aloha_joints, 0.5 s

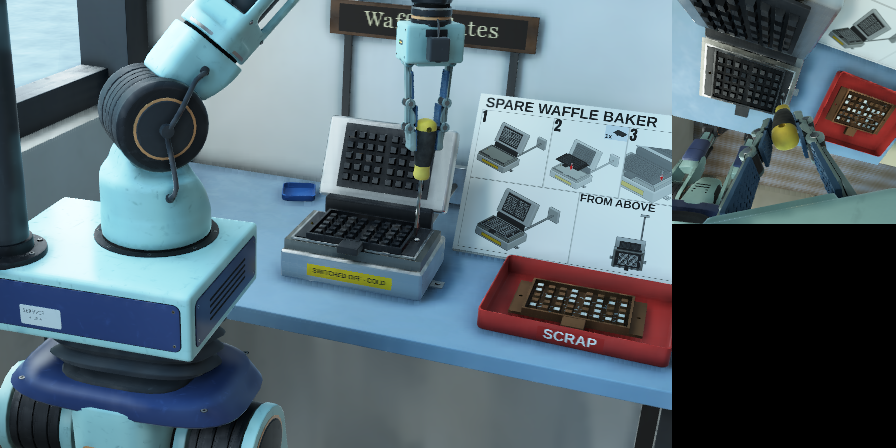R joints 50 41 39 82 -29 70 -33, 519 -248 261, -7 -3 -100, 46 -89 -1, 31. Torso joints 426. Base. Camera -936 -456 713, 90 22 -39, 25 -97 4
[0.872, 0.716, 0.677, 1.439, -0.509, 1.218, -0.584, 0.22, 0.426, 0.000, 0.000, 0.000]

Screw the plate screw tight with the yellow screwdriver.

[1.037, 0.737, 0.911, 1.550, -0.692, 1.167, -1.566, 0.15, 0.426, 0.000, 0.000, 0.000]
